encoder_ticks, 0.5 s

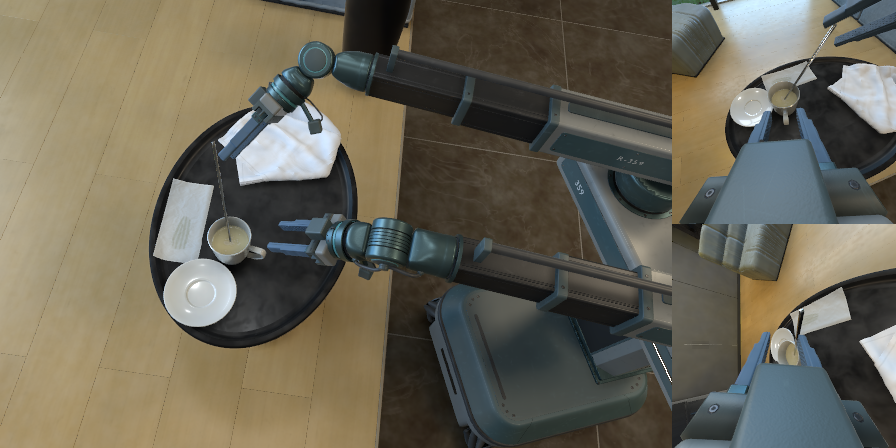R joints 27 129 143 48 -59 6, 829 -395 861, 75 33 -58, -36 -52 -77, 40. L joints -26 102 128 13 -41 -17, 766 -212 846, 61 -46 -64, -60 -80 0, 36. Torso joints 511. Camera 850 186 1745, -19 -40 -90, -97 23 10
2352,129,143,2589,1379,2114,40,1757,102,128,2194,1579,1855,36,511

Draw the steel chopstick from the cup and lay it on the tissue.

2355,129,142,2603,1382,2106,40,1758,101,127,2200,1589,1850,36,483
